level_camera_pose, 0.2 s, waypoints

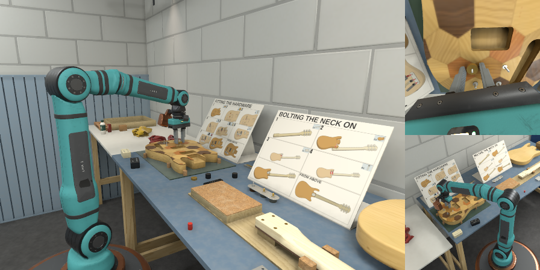R -121 339 1369, 0 100 0, -74 0 -67, 32. Camera 405, 0 22 98, 100 0 0
R470585592500600500426500433032

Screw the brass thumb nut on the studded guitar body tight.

R470585592500600500477500403032
